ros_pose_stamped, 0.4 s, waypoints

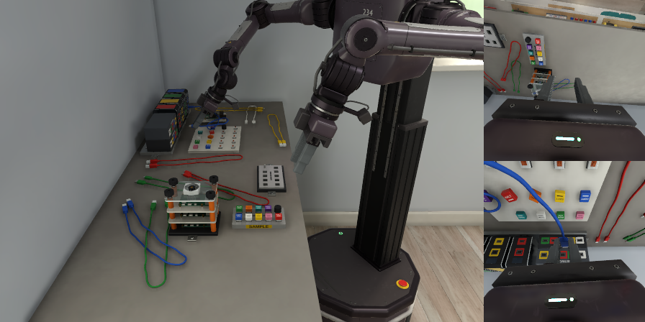R 533 -392 94, 52 -26 -81, 41 91 -3, 15. L 555 295 249, 34 -17 -93, 47 88 1, 40. Base. Camera 989 882 640, -40 -79 -47, -88 47 -3
right_pose: {position: {x: 0.5331, y: -0.3921, z: 0.0941}, orientation: {x: 0.198, y: 0.932, z: -0.080, w: 0.295}}
right_gripper: {position: 0.0148}
left_pose: {position: {x: 0.5546, y: 0.2951, z: 0.2493}, orientation: {x: 0.239, y: 0.952, z: -0.044, w: 0.187}}
left_gripper: {position: 0.0402}
base: {forward: 0.0000, left: 0.0000, turn_left: 0.000}

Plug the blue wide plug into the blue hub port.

right_pose: {position: {x: 0.5733, y: -0.4187, z: 0.0480}, orientation: {x: 0.248, y: 0.919, z: -0.078, w: 0.295}}
right_gripper: {position: 0.0000}
left_pose: {position: {x: 0.5550, y: 0.2947, z: 0.2490}, orientation: {x: 0.239, y: 0.952, z: -0.044, w: 0.187}}
base: {forward: 0.0002, left: -0.0001, turn_left: 0.000}
